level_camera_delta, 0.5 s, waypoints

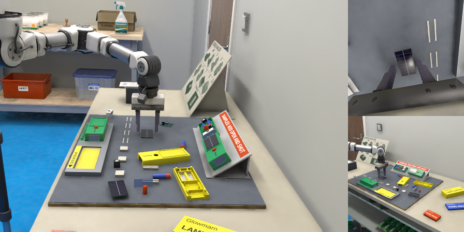R -70 489 1239, 0 100 0, -100 0 -6, 53. Base. Camera 1346, 2 33 94, 100 -5 0

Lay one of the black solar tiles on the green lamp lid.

R500511500500500500500
